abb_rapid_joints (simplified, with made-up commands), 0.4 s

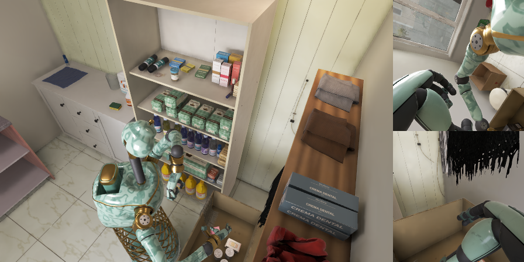R joints 67 62 94 97 -74 -22 24, 452 -132 828, -7 70 -71, 99 12 2, 79, tips 12 -7 104, 18 85 106, 4 85 106. L joints 142 6 101 75 146 72 137, 242 -108 1163, 33 -18 -93, 52 86 2, 28, tips 12 -11 91, 13 -68 91, 5 -37 63. Torso joints 611. Camera 299 -619 2098, 3 69 -72, 100 -4 1
T_ROB_R: MoveAbsJ [67.2,61.8,94.3,97.2,-74.3,-22.5,24.1], v10, fine, tool0;
T_ROB_R: g_MoveTo 79.4;
T_ROB_R: Set_thumb [12.3,-6.8,104.4];
T_ROB_R: Set_index [18.2,85.3,105.5];
T_ROB_R: Set_middle [3.5,85.1,105.7];
T_ROB_L: MoveAbsJ [142.0,6.1,101.1,74.8,146.1,72.4,136.6], v10, fine, tool0;
T_ROB_L: g_MoveTo 28.3;
T_ROB_L: Set_thumb [12.4,-11.3,90.8];
T_ROB_L: Set_index [13.1,-67.7,91.2];
T_ROB_L: Set_middle [5.2,-36.7,62.7];
Set_torso [610.9];

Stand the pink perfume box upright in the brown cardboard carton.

Stop;
